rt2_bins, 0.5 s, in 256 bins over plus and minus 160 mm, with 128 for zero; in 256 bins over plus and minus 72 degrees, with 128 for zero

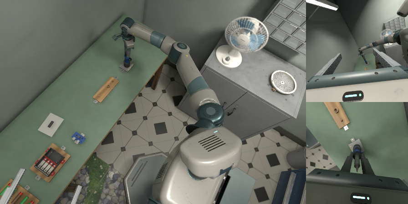R 701 -540 952, 0 0 -100, 79 -61 0, 31. L 383 259 1531, 30 -95 -7, -91 -26 -32, 128. Base. Camera 218 177 2094, 11 -40 -91, -84 -53 13

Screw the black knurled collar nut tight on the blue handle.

0 128 128 128 128 129 24 253 128 128 128 128 128 128 0 128 128 128
